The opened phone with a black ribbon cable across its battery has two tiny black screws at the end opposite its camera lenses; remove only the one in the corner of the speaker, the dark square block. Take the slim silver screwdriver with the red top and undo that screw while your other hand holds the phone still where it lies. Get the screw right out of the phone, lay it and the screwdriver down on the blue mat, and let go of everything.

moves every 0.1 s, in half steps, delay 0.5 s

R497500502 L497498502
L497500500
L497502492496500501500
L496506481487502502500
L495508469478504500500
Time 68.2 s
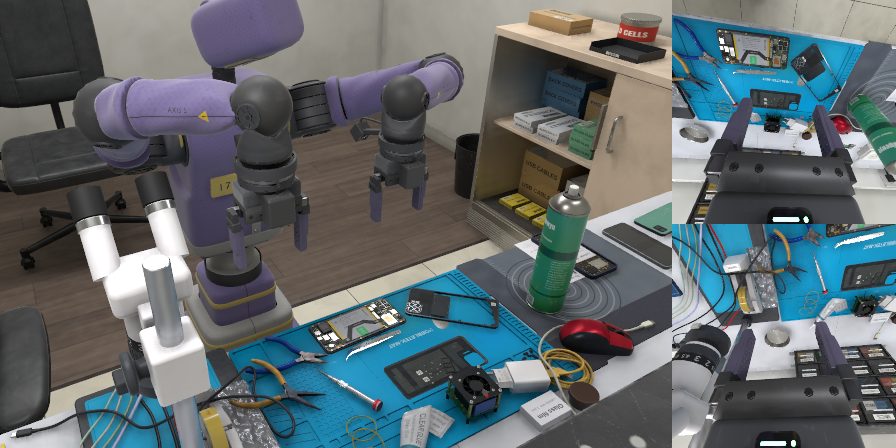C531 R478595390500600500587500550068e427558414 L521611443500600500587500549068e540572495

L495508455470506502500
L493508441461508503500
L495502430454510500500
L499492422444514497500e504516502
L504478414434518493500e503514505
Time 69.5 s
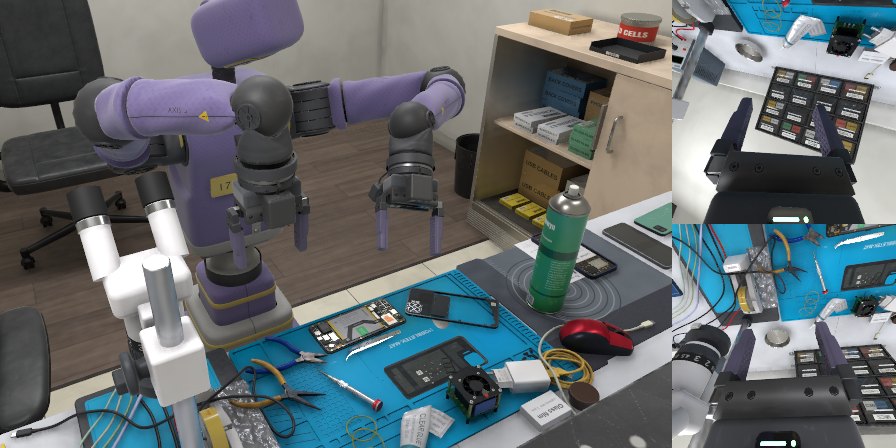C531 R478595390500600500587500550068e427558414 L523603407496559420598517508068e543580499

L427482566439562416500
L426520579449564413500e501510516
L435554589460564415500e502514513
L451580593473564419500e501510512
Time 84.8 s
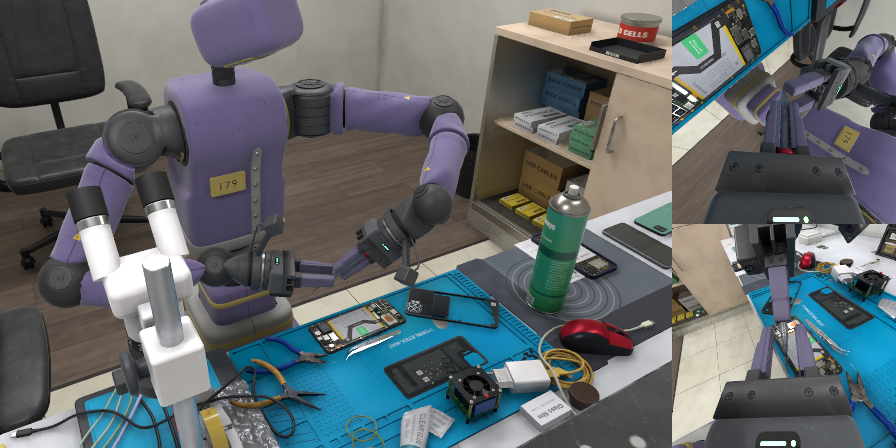C531 R495637437598515510510500400024e392628422 L498636437424565492436424493008e543590495

R495516489551522520500 L489508508505502448500e484452460
R498516490554524521500 L487508506503502449500e480450453
R498516490554524521500 L487508502504500453500e473458443
R496518491554524521500 L485512496504500461500e468470437
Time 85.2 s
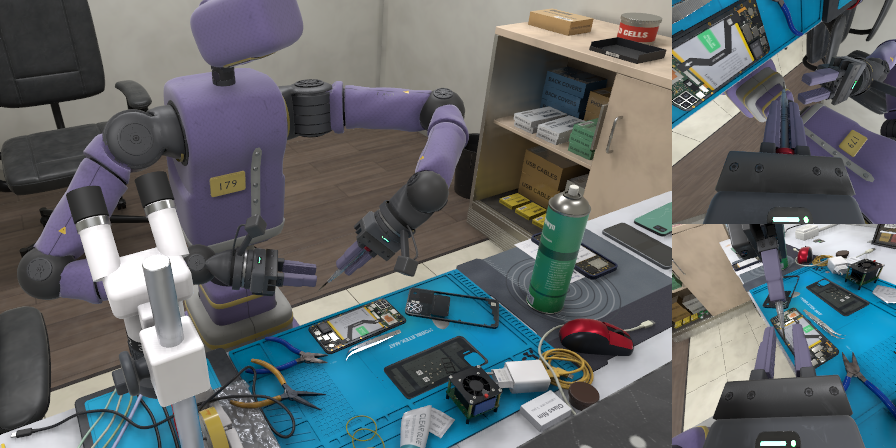C531 R488637436598518508506508401011e387626423 L499635438435576493424435492008e543587495

R496518491554522521500 L482516488503500469500e465482436
R497518492554522521500 L480516482501500477500e467494442
R497516492553524519500 L483516483500502483500
R499516491553524519500 L488512486500500490500
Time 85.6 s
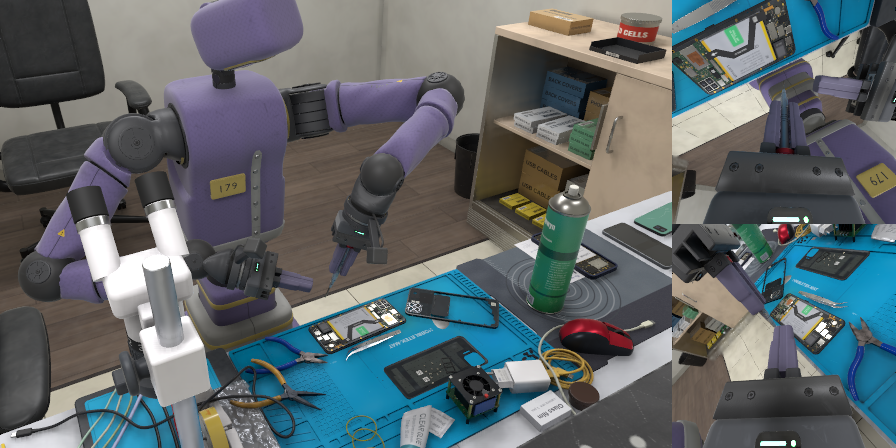C531 R487641432595532501485548414000e387628424 L497638439474597497404474492008e538575484

R501518492550520519500 L491506491501500494500
R512522489540516516500 L496502498
R521522485531512513500
R529526479521510510500 L500500503
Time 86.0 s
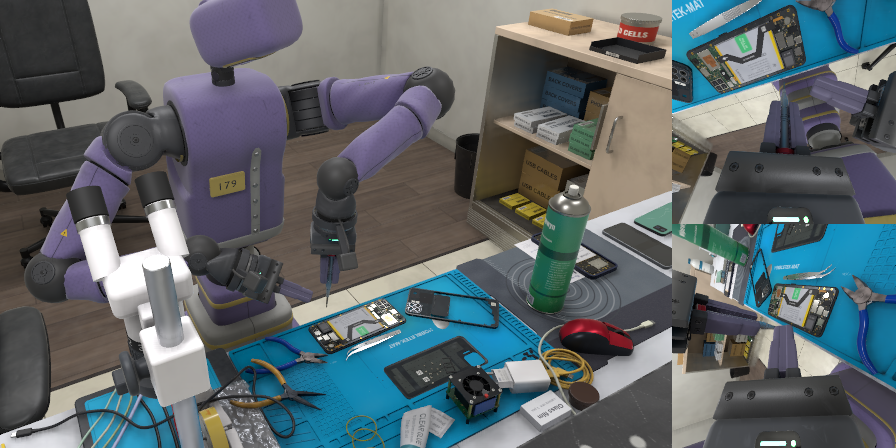C531 R487645430588547501462574444000e390629424 L493641436496600500400496492008e531572471

R534528479515508507500
R527522483511506505500
R516514489507504503500
R507506495504502502500
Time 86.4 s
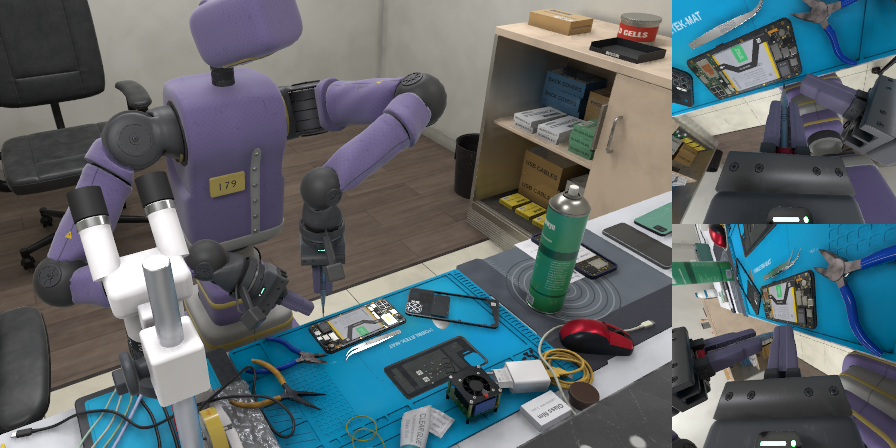C531 R488650427582557507445581479000e395630422 L492643434500600500400500492008e529573469

hold
R500498503
hold
hold
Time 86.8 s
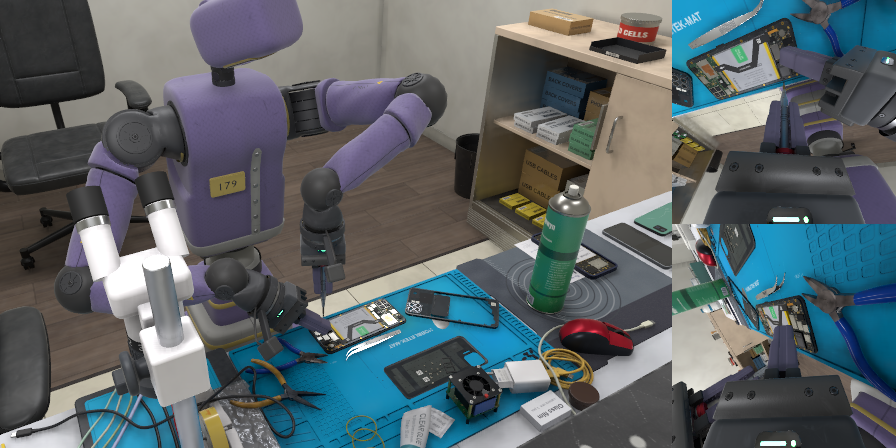C531 R495655423579560510441580491000e402631421 L492643434500600500400500492008e529573469

hold
L500498503
L501500504
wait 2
R501498502
hold
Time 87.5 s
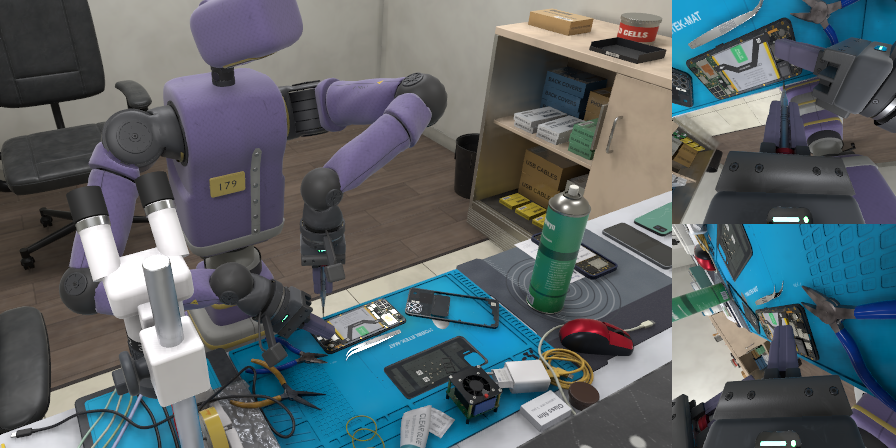C531 R496656422579561510440580493000e402631421 L492643434500600500400500492008e529573469

R500502503
R498508504
R495510503
R495508503
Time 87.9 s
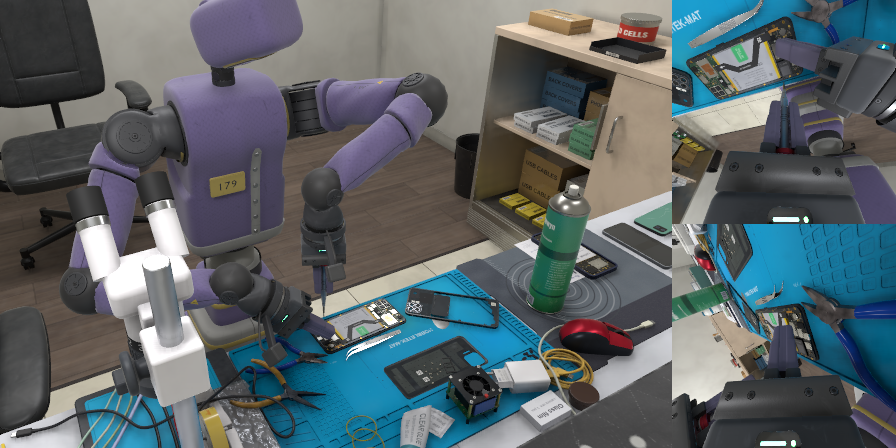C531 R496656422579561510440580493000e402631421 L492643434500600500400500492008e529573469

R498504504
hold
hold
R498502504 L497498502500548500500
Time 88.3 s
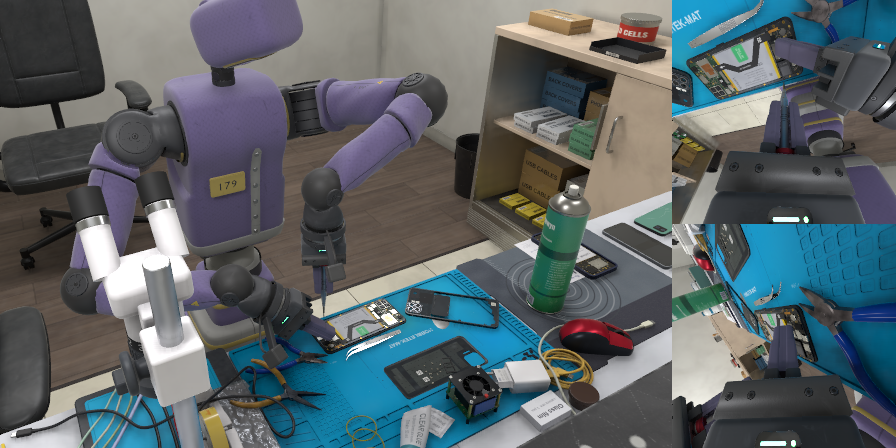C531 R496657423579561510440580493000e402632421 L492643434500600500400500492008e529573469

L495498503500596500500
L495500503498610501500e502508499
R498500504 L498500504498612501500
L500500503500614500500
L500500503500614500500
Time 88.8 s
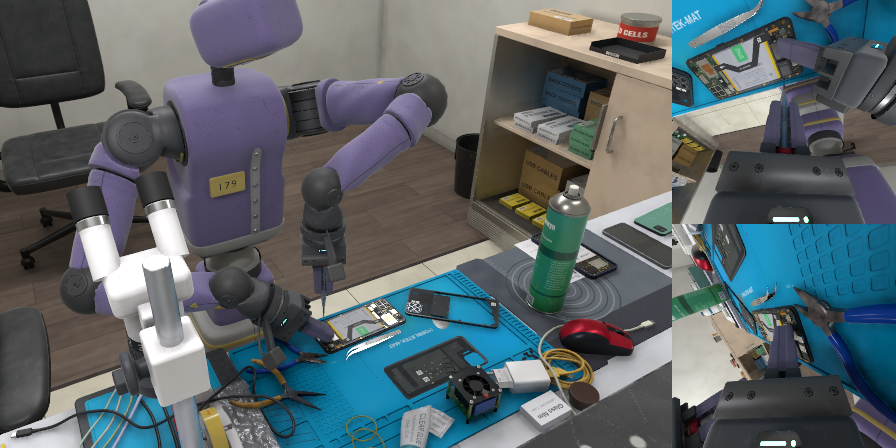C531 R495658423579560510440580492000e402632422 L492643434500600500400500498008e530573469

L497500502500614500500e500508497
L498500504500612500500
L500500503500612500500
L500500503500614500500e498504497
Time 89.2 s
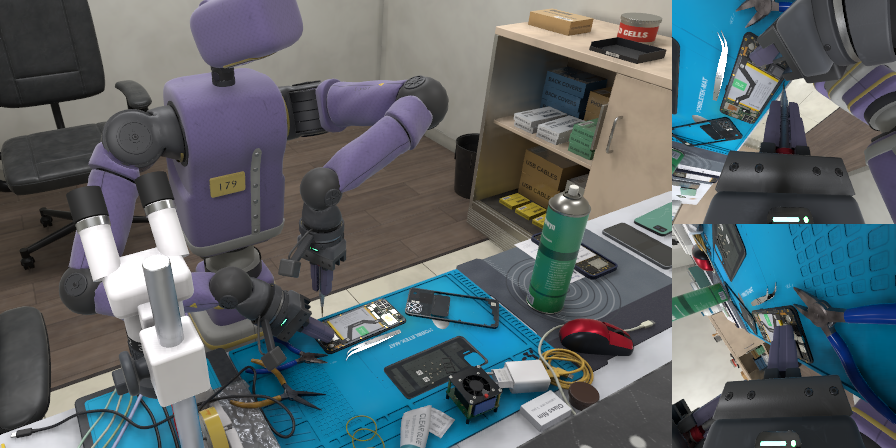C531 R495658423579560510440580492000e402632422 L491643434499600500432500573008e530575469

L500498503500614500500
L500498503500612500500
L500500503500614500500
L500500503500614500500e502508499
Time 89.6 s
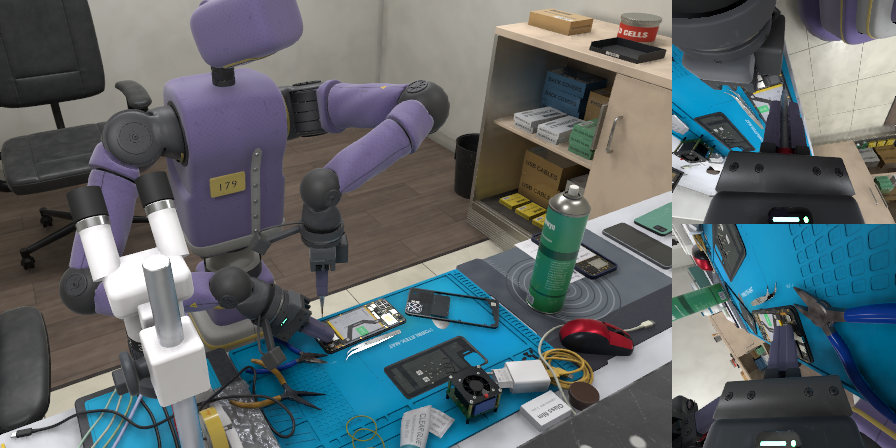C531 R495658423579560510440580492000e402632422 L491643435499600500512500599008e531577469

L498500501500614500500
L498500501499606498500
L500500503499564498500e499498498
L500500503500522500500
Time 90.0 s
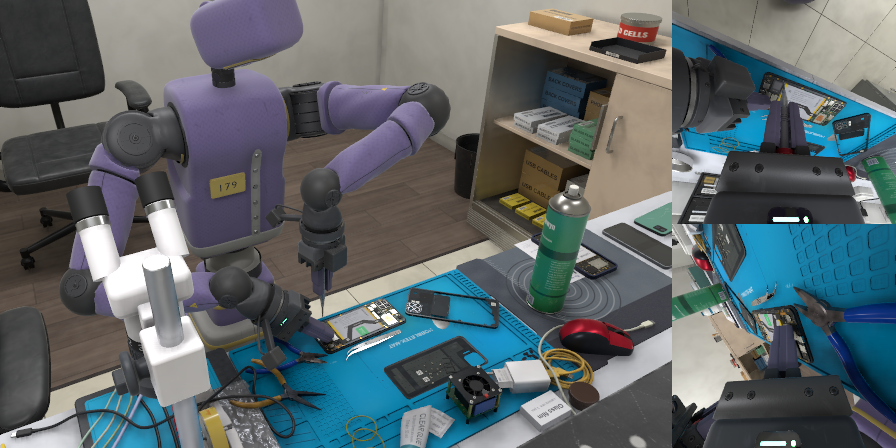C531 R495658423579560510440580492000e402632422 L491644435499600501584500555008e531578469

hold
R500502503
hold
hold
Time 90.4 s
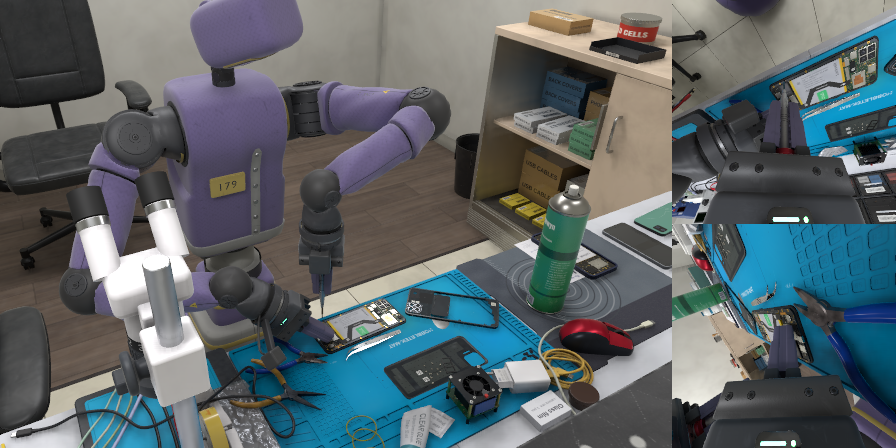C531 R495658423579560510440580492000e402632422 L491644435500600500599500484008e532579469

R500500503 L502500499
L502502499
L500504500
L498504501
L500506503
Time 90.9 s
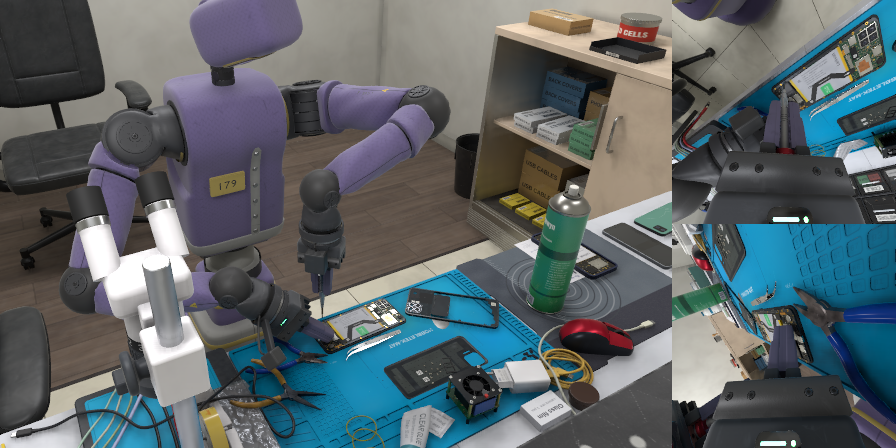C531 R495658423579560510440580492000e402632422 L491644435500600500597500474008e531578469

L500508503
L500508503
hold
hold
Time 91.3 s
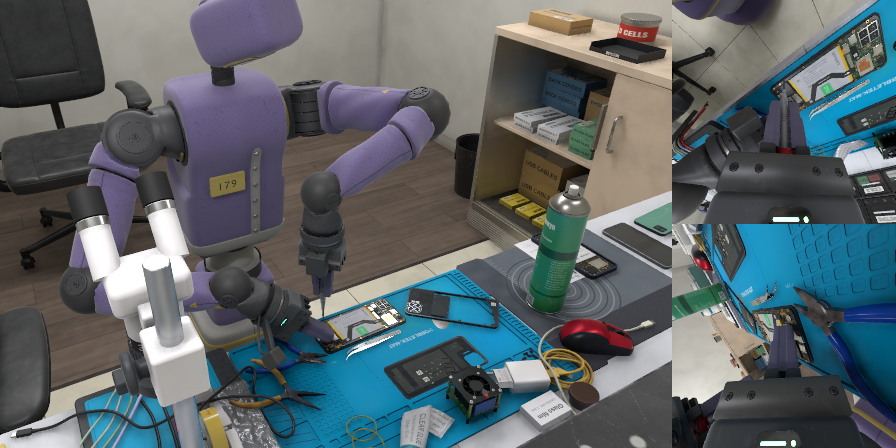C531 R495658423579560510440580492000e402632422 L491645434500600500597500474008e531578469

L500500503
L500492503
hold
L501496502
L501500502
L500504503
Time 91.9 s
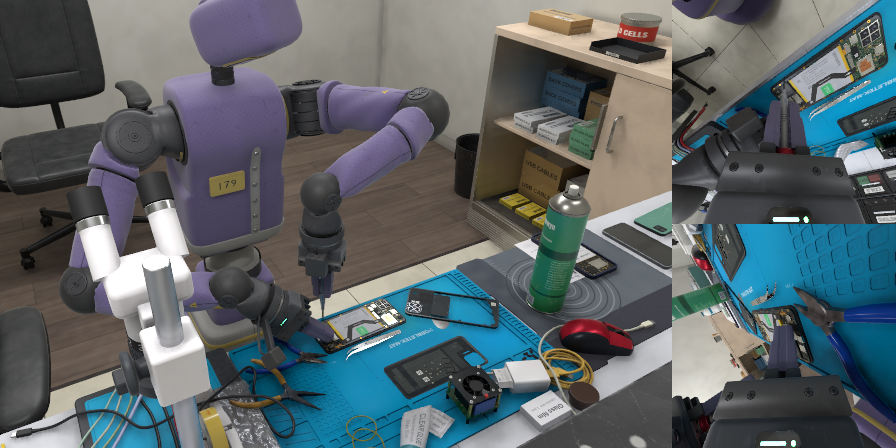C531 R495658423579560510440580492000e402632422 L491645434500600500597500474008e531579469

L500508503
L500510503
hold
hold
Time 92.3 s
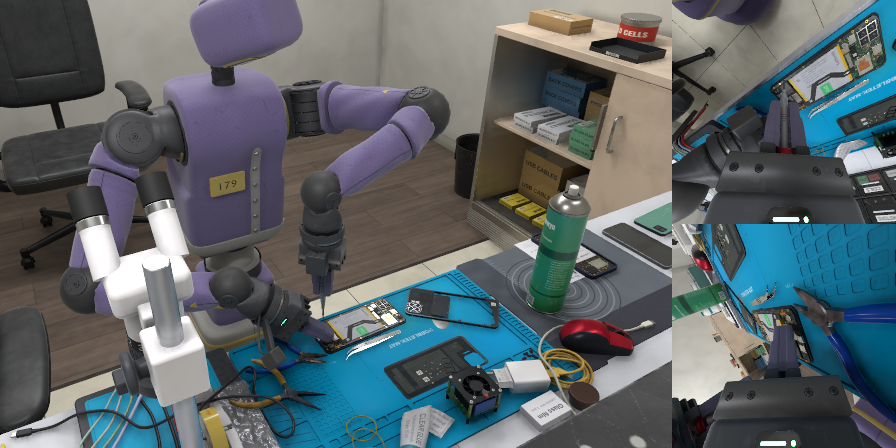C531 R495658423579560510440580492000e402632422 L492644434500600500597500474008e531578469

L498500501
L498492501
hold
hold
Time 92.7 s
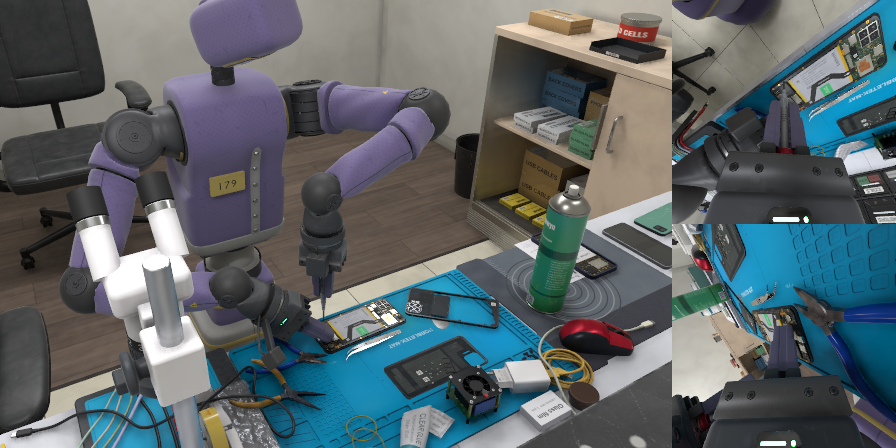C531 R495658423579560510440580492000e402632422 L492645434500600500597500474008e531579469

L500500503
L500504503
L500508503
L498510501
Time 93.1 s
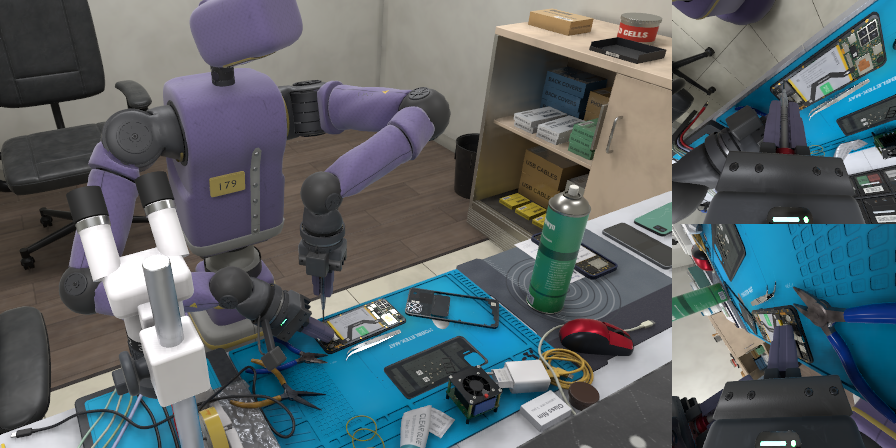C531 R495658423579560510440580493000e402632422 L492644434500600500597500474008e531579469

hold
hold
L498508501500452500500
L498508501500402500500
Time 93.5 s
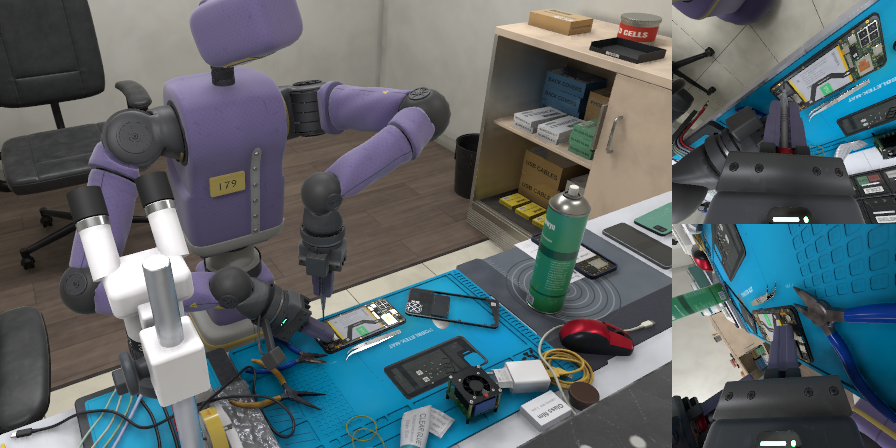C531 R495658423579560510440580492000e402632422 L492645434500600500597500474008e531579469

L500508503498386501500e500502500
L500508503498384501500e500500500
L498508501500382500500e497502495
L498508501500384500500e497502495
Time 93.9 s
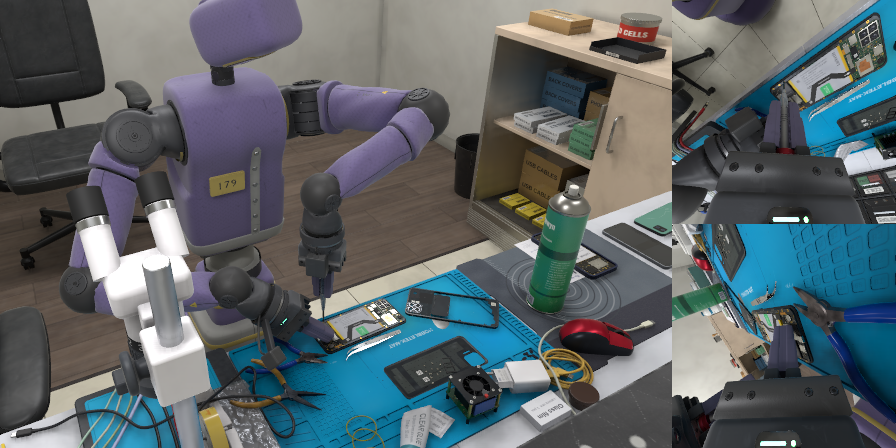C531 R495658423579560510440580492000e402632422 L492645434500600501598500479008e531579469

L500508503500384500500e498502497
L500508503498382501500
L500506503500382500500
L500506503500384500500
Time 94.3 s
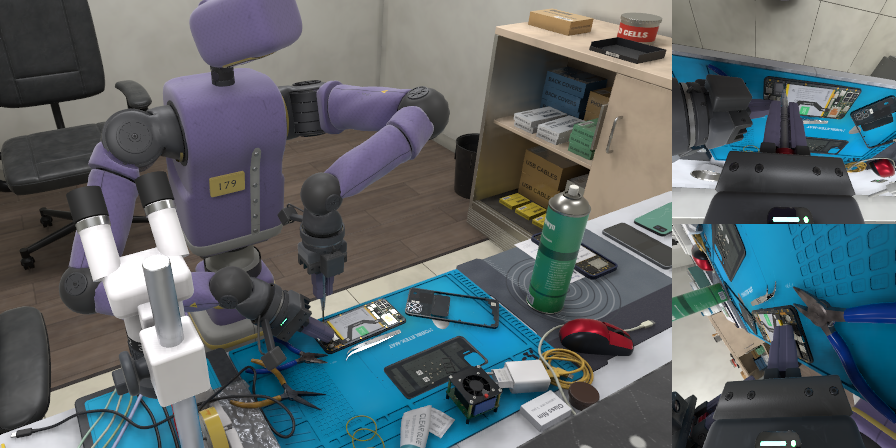C531 R495658423579560510440580492000e402632422 L491645434500600500579500561008e531578469

L500506503500384500500e499498498
L500506503500384500500
L500504503500384500500
L498504504500384500500
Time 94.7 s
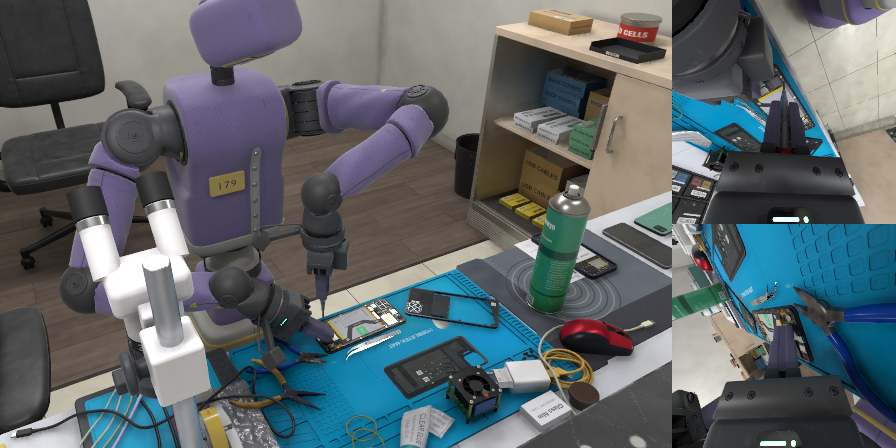C531 R495658423579560510440580492000e402632422 L491645434499600500492500600008e531578469

L498504504500382500500e494494495
L498504504500382500500
L500504503500384500500
L500504503500384500500
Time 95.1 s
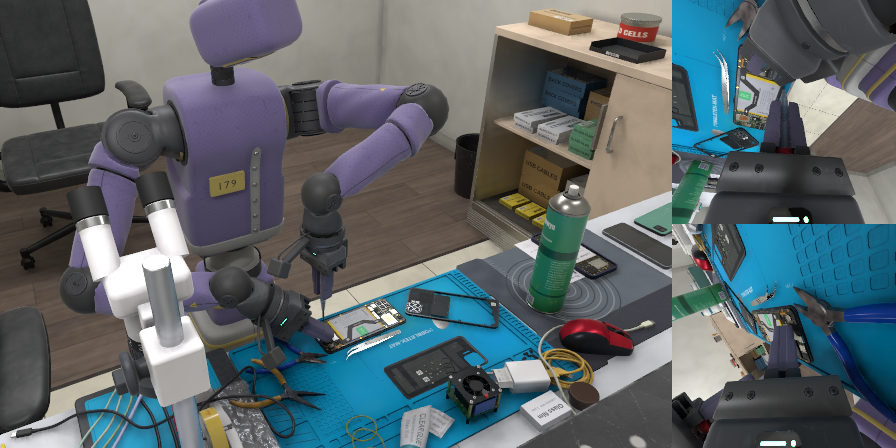C531 R495658423579560510440580492000e402632422 L491645434500600500425500566008e531577468

L500504503500384500500
L500504503500384500500e498500497
L500504503498382501500
L498504504498392501500e495496496
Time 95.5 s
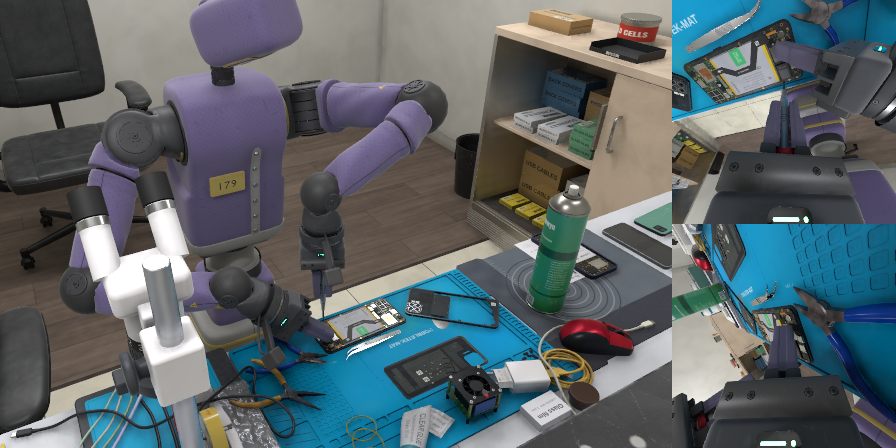C531 R495658423579560510440580492000e402632422 L491645434500600499401500483008e530575468

L498504504501432502500
hold
hold
hold
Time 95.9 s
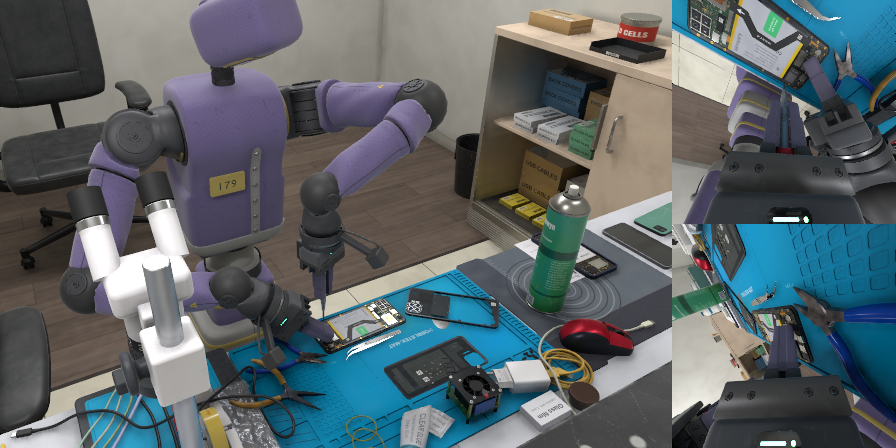C531 R495658423579560510440580492000e402632422 L492645434501600500461500408008e530575468

L500498503
L498492501500508500500
L498492501500548500500
L500496503500592500500
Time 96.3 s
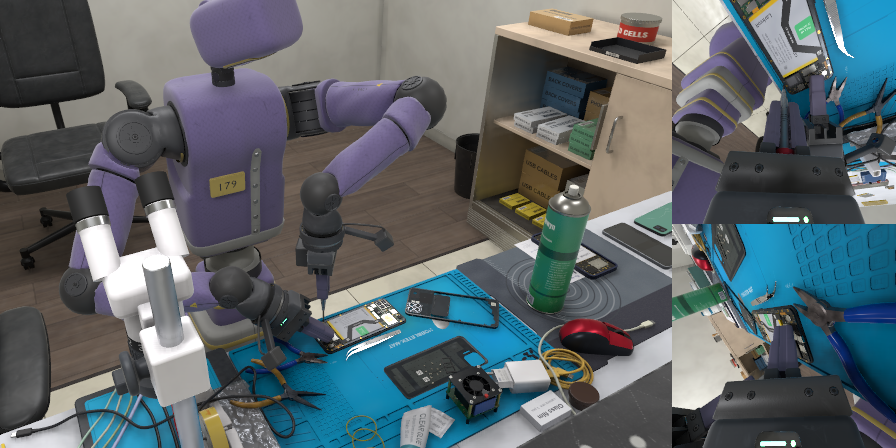C531 R495658423579560510440580492000e402632422 L492645434501600500489500401008e529574468

L500498503500610500500
L500500503500614500500e502508499
L498500501500616500500
L498498501500614500500
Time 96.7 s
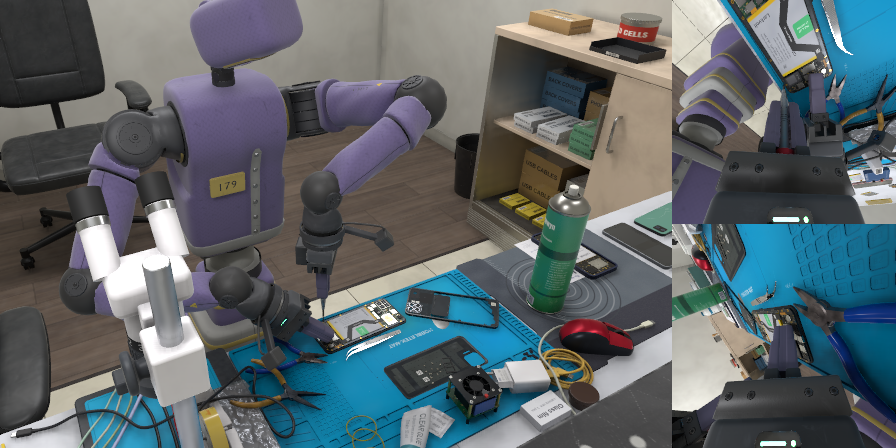C531 R495658423579560510440580493000e402632422 L492644434500600500481500402008e529573468

L500498503498614501500e504508502
L500500503500616500500
L500500503500616500500
L498500501500616500500e499502498
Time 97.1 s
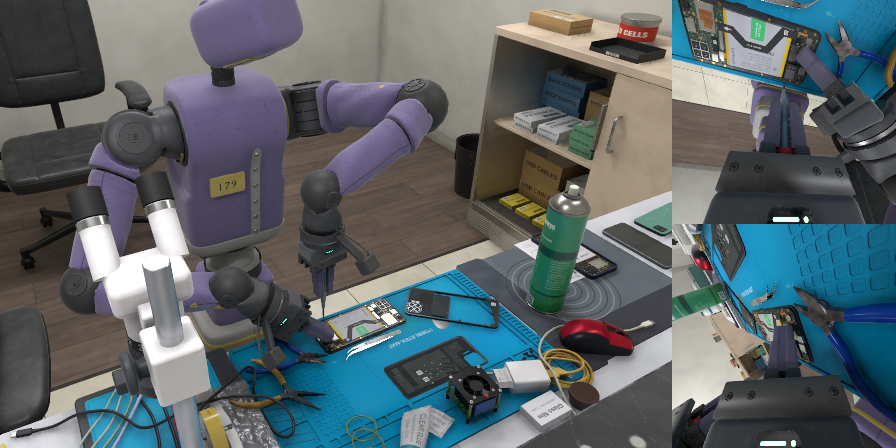C531 R495658423579560510440580492000e402632422 L492644434500600500409500458008e530575468

L500498503500616500500
L500498503500616500500
L500500503500614500500
L498500501500614500500
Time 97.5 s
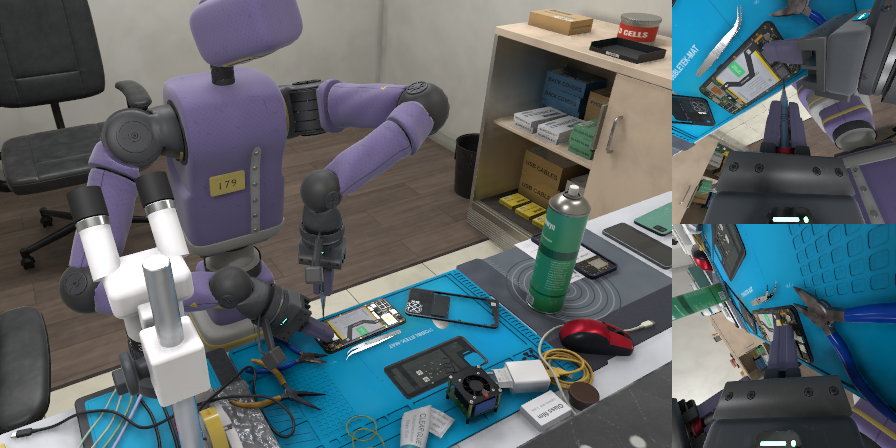C531 R495658423579560510440580492000e402632422 L492644434500600500410500543008e531577469

L500498503500616500500e499502498
L500498503500616500500
L500500503502614499500
L500500503502614499500
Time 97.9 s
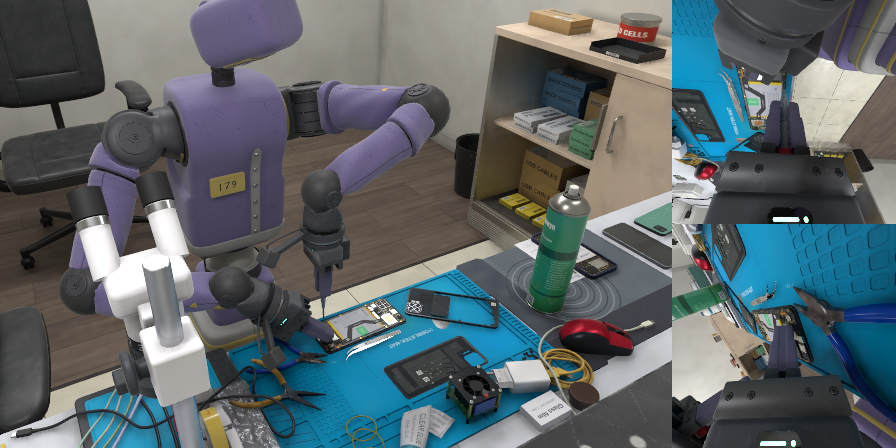C531 R495658423579560510440580492000e402632422 L492644434500600500476500597008e531578469

L498498501500616500500
L500498503500616500500e499502498
L500500503500616500500
L498500501500608500500
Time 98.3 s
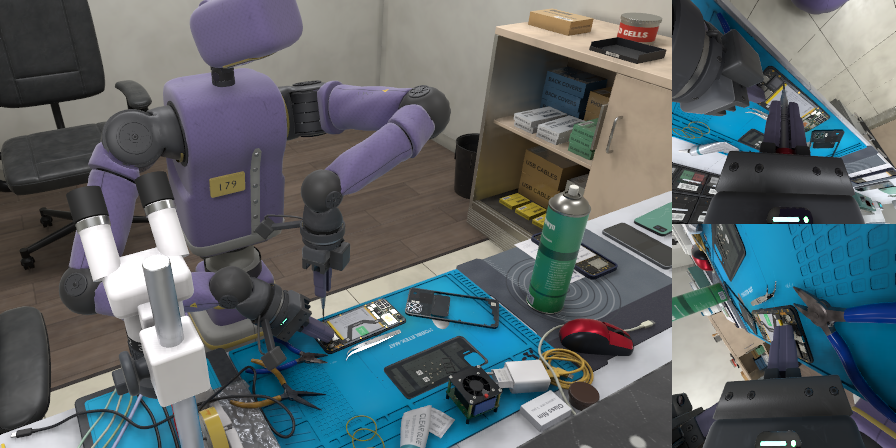C531 R495658423579560510440580492000e402632422 L492644434500600500551500586008e531578469

L500500500500566500500
L501502502
L500504503500504500500
hold
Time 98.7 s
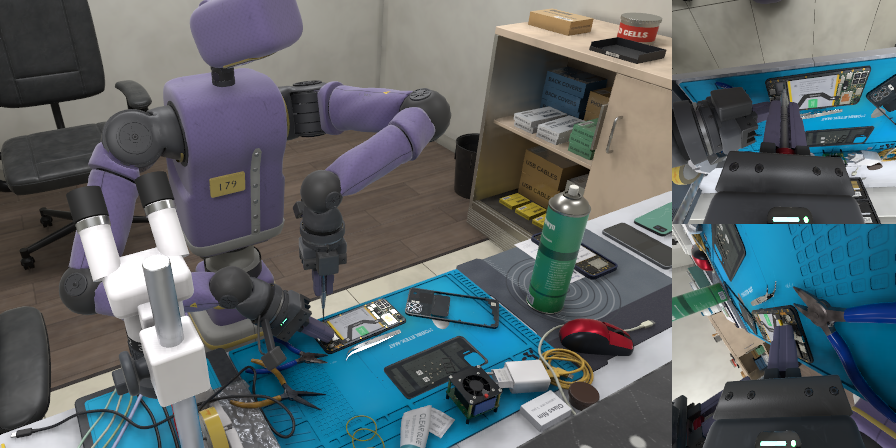C531 R495658423579560510440580492000e402632422 L492644434500600500599500515008e532579469

L498504501
L500504503
L500504503
hold
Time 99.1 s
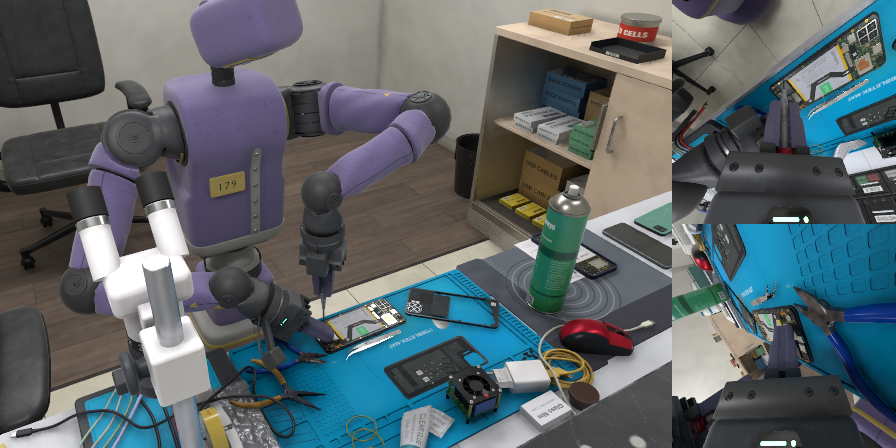C531 R495658423579560510440580492000e402632422 L492645434500600500597500474008e532580469

hold
hold
L500504503500450500500e499500496
L500504503500402500500
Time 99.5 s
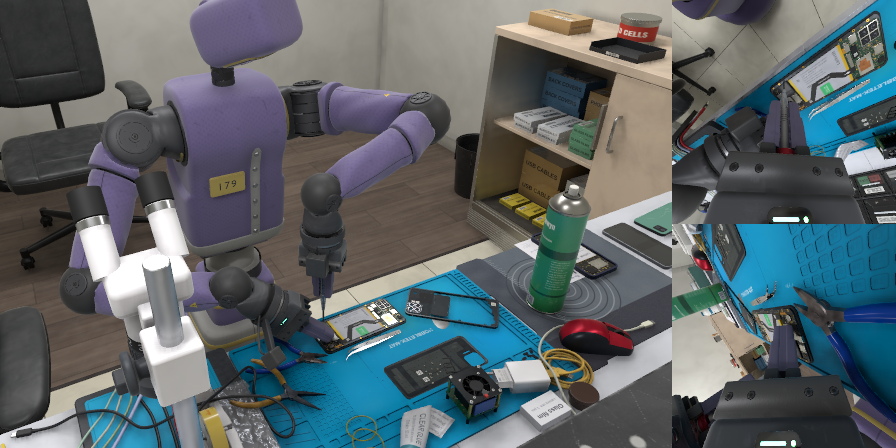C531 R495658423579560510440580492000e402632422 L492645434500600500597500474008e532581469

L498504504500386500500
L498504504500384500500e495498496
L498504504500382500500
L498504504500382500500
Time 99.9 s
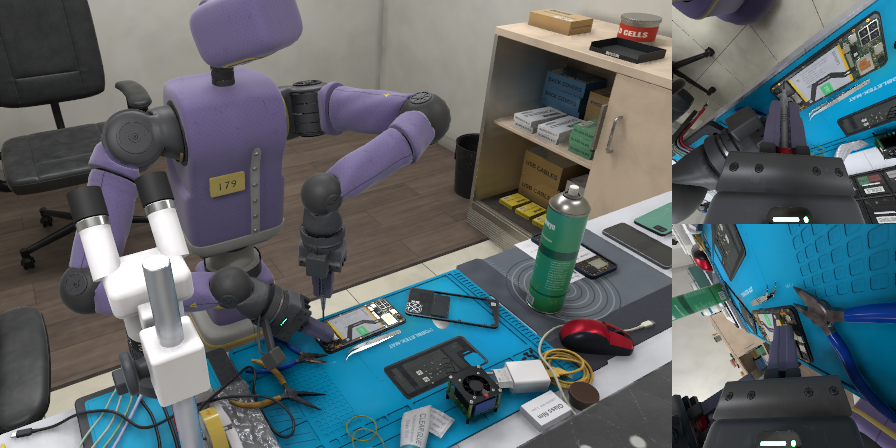C531 R495658423579560510440580492000e402632422 L492645434500600500599500489008e532580469

L498504504498382501500
L498504504498382501500
L498504501501384502500e499498498
L498504501501384502500
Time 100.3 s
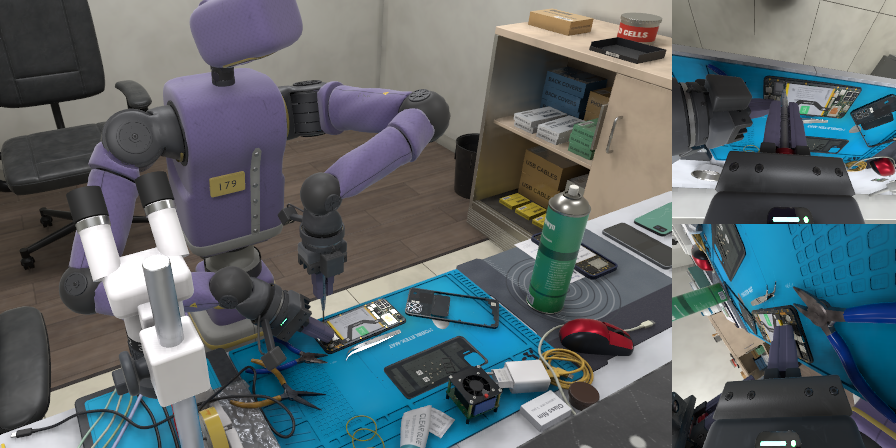C531 R495658423579560510440580492000e402632422 L492645434500600500580500560008e531580469

L497504502498382501500
L498504504498382501500
L500504503498384501500e500500500
L498504501500384500500
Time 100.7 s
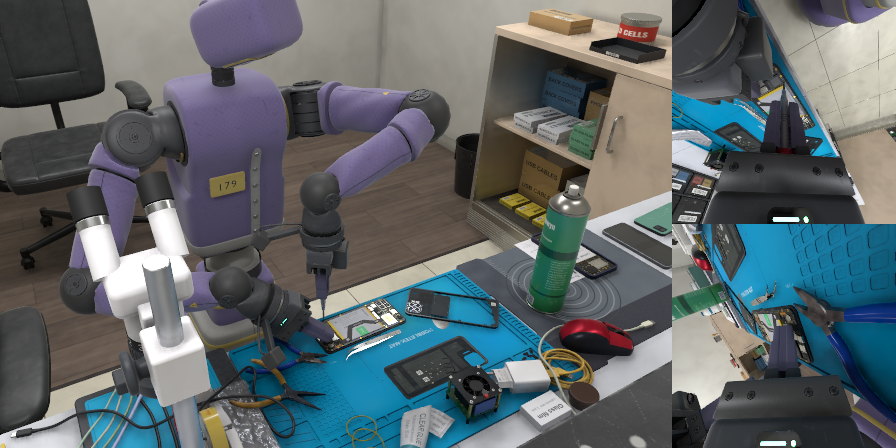C531 R495658423579560510440580492000e402632422 L491645434500600500503500600008e531579469

L498504501500382500500
L500504503498382501500e499500498
L500504503498384501500
L500504503500384500500
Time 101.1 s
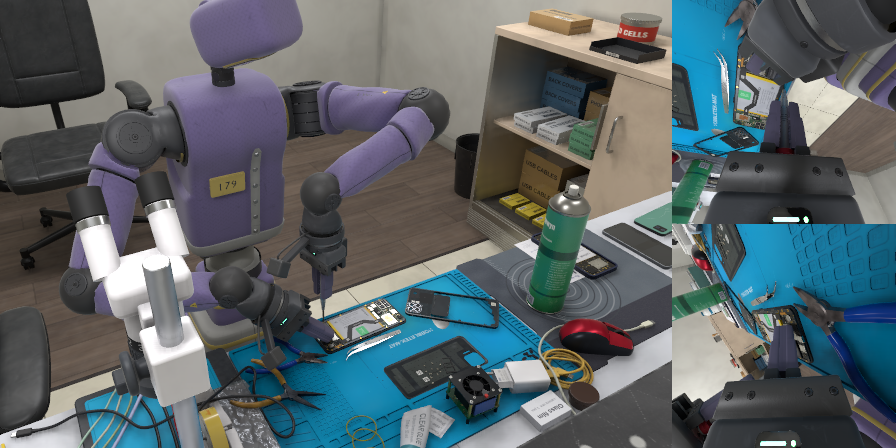C531 R495658423579560510440580492000e402632422 L491645434500600499418500557008e531578469

L498504501500382500500e498498497
L500504503500382500500
L500504503500382500500
R500502503 L500504503500392500500
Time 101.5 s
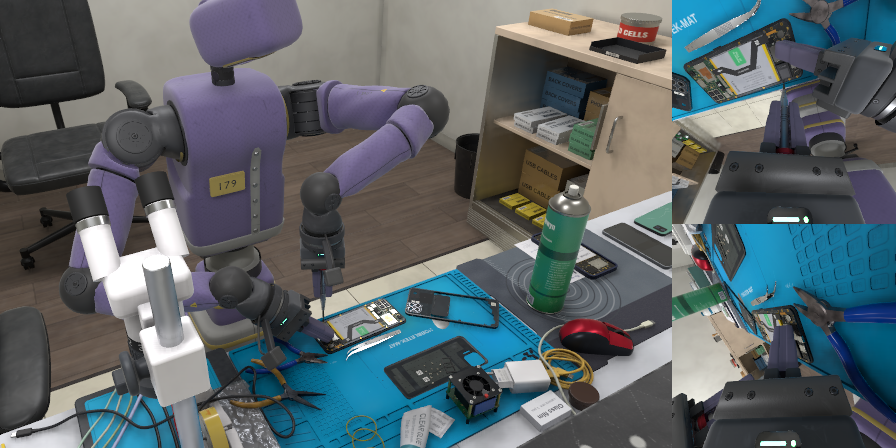C531 R495658423579560510440580492000e402632422 L492645434500600499404500473008e531578469

L500504503500432500500e494498495
R500500503
hold
L498504504500498500500
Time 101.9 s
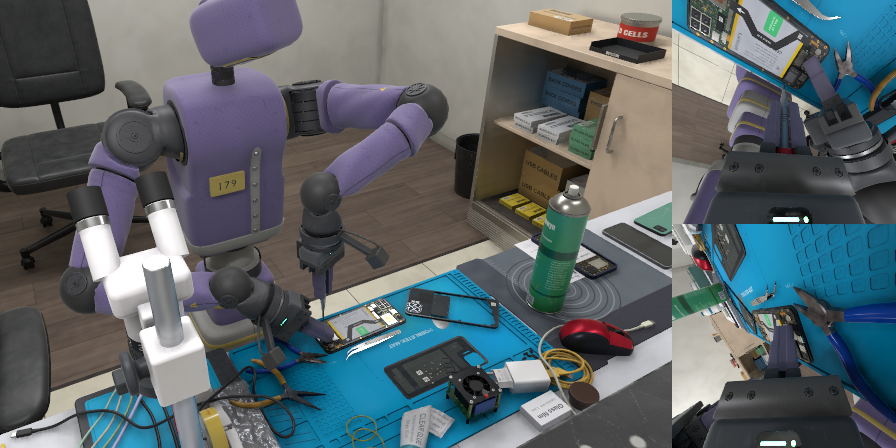C531 R495658423579560510440580492000e402632422 L492645434500600500461500408008e530577468

hold
L500504503
hold
hold
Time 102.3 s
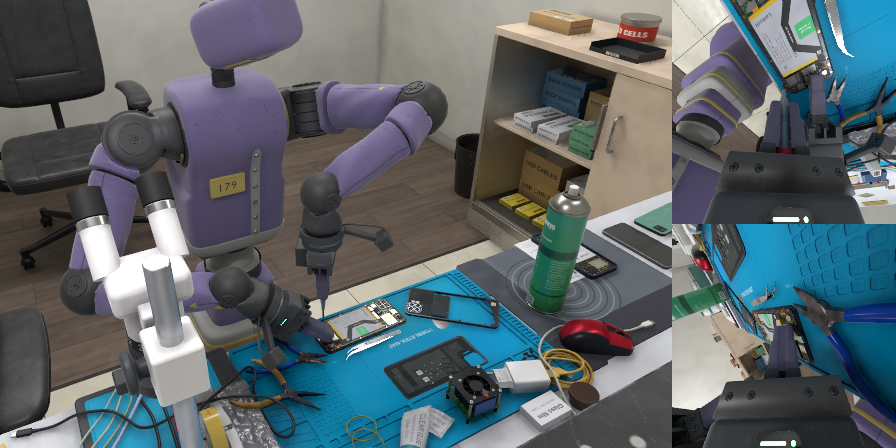C531 R495658423579560510440580493000e402632421 L492645434500600500489500401008e530576468

L500498503
L500492503500508500500
L500492503500548500500
L498496501500592500500
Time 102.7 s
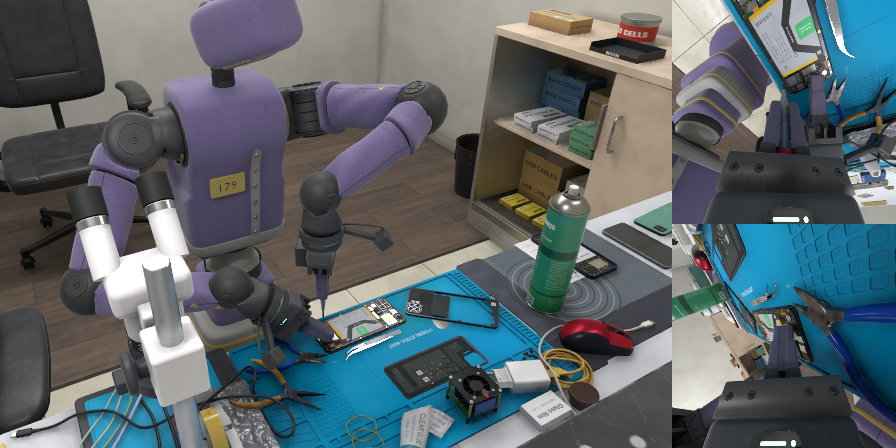C531 R495658423579560510440580492000e402632421 L492645434501600500490500401008e530576468

L498498501500612500500
L500500503500614500500e503506500
L500500503500614500500
L498498501500616500500
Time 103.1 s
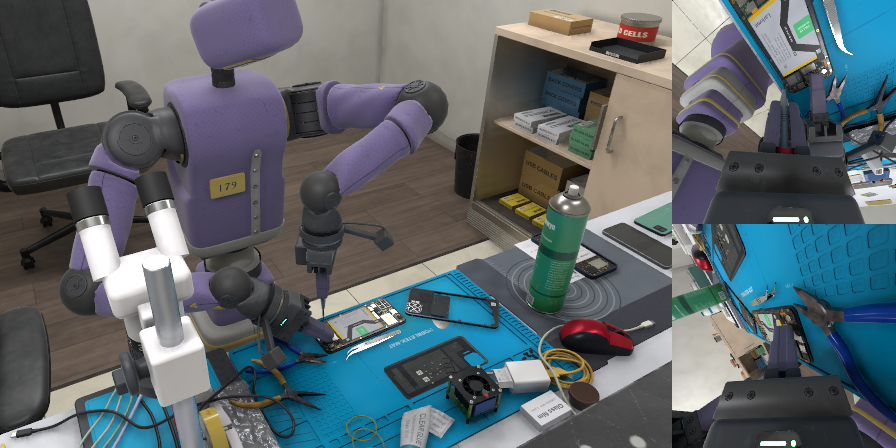C531 R495658423579560510440580493000e402632421 L492644434501600500474500403008e530576469

L498498501500616500500
L500500503500614500500e499502498
L500500503501614502500
L500498503501616502500
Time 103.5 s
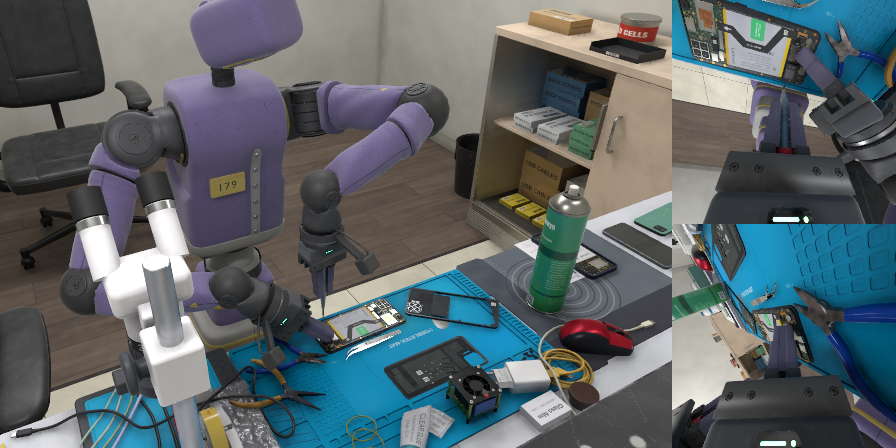C531 R495658423579560510440580492000e402632422 L491644434501600500410500457008e531577469

L500498503500616500500
L500500503500616500500
L500500503500616500500e499502498
L500498503500616500500
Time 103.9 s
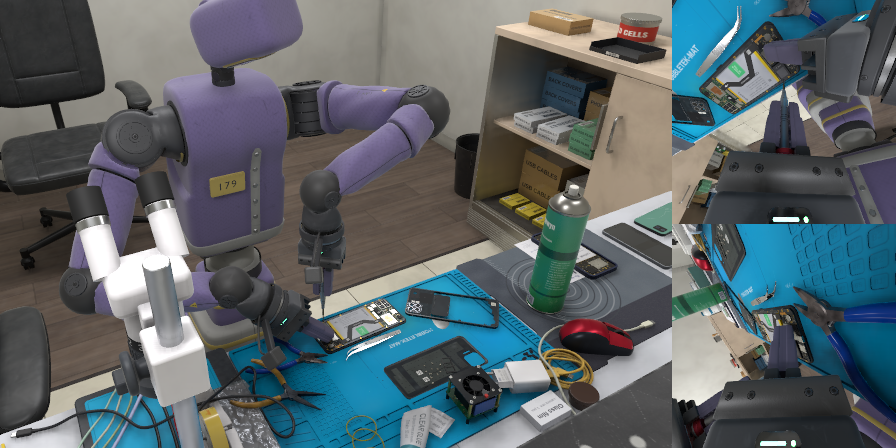C531 R495658423579560510440580492000e402632422 L491644434500600500405500533008e531578469

L500498503500616500500
L500500503500616500500
L500500503500614500500e499502498
L498498501500614500500
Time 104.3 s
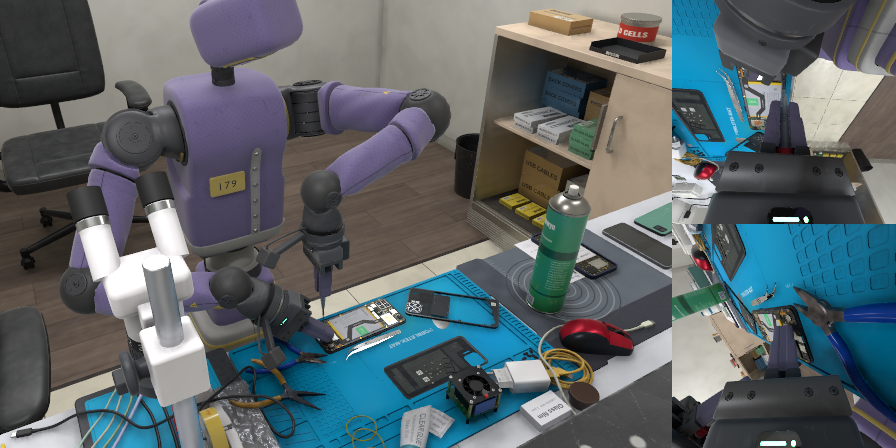C531 R495658423579560510440580492000e402632422 L491644434500600500466500594008e532579469

L498498501500616500500
L501500502500616500500
L501500502500616500500
L500500503502606499500e499500496
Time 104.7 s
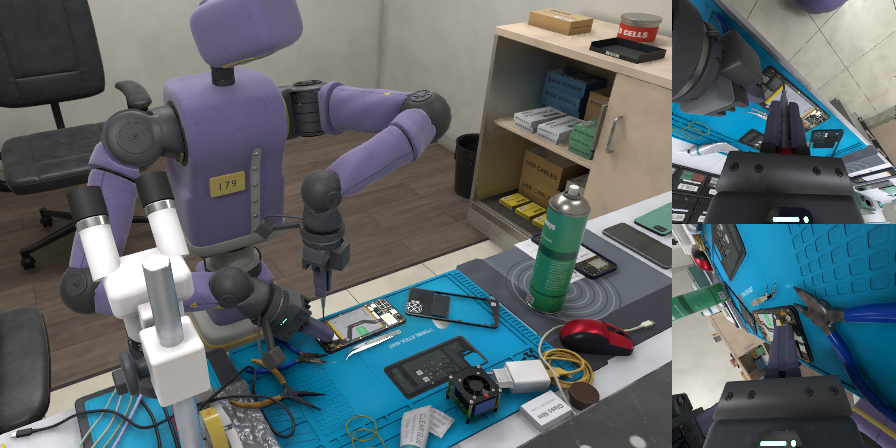C531 R495658423579560510440580492000e402632422 L492644434500600500551500586008e532580469

L500500503500566500500
L498502501500524500500
hold
L500504503
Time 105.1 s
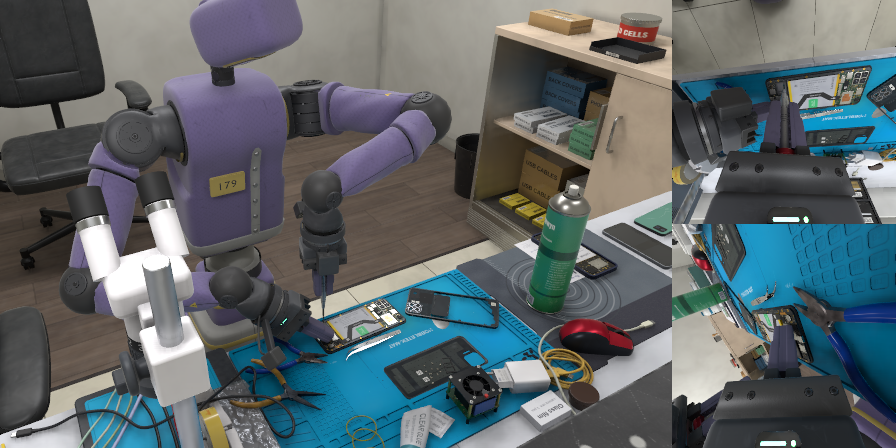C531 R495658423579560510440580492000e402632422 L492644434500600500599500515008e532581469

L500504503
L500504503
hold
hold
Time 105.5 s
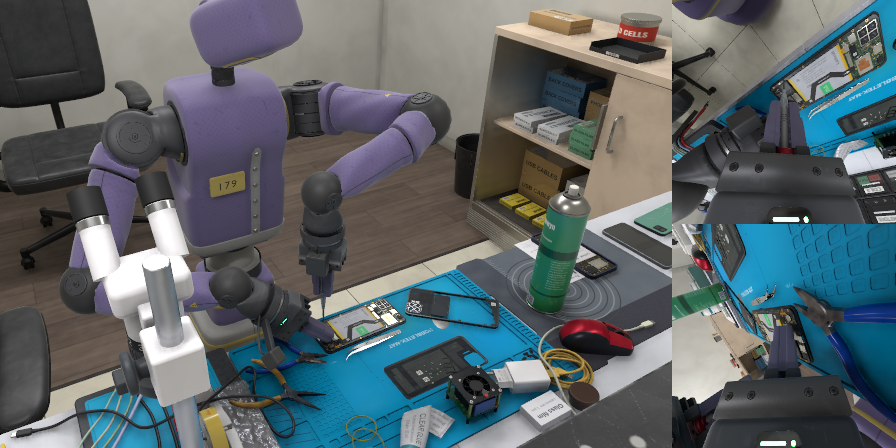C531 R495658423579560510440580492000e402632422 L492645434500600501597500474008e532581469

hold
hold
L500504503500450500500
L500504503500402500500
L500504503500386500500e498500497
